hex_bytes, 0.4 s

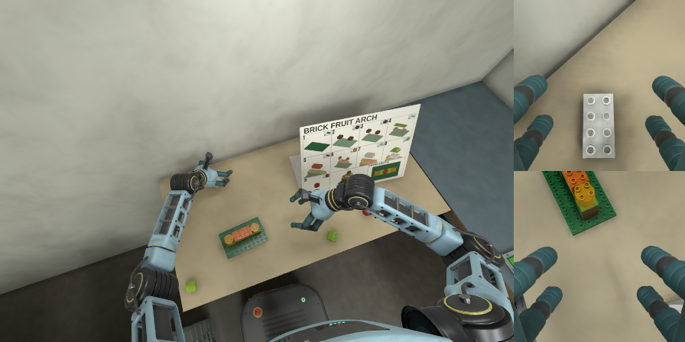R 110 758 230, -57 82 1, 2 0 100, 63, tips 19 -40 131, 19 40 131, -19 40 131, -19 -40 131. L -175 868 432, 28 77 57, 90 0 -44, 80, tips 19 48 131, 19 -48 131, -19 -48 131, -19 48 131. Base. Camera 1708, -2 89 45, 100 3 0

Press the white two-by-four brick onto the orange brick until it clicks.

8007FC7FE8008008006E48008008008008008008008008008008008007867F88A681E8017E465180079380380087380280086880380079D803800800800
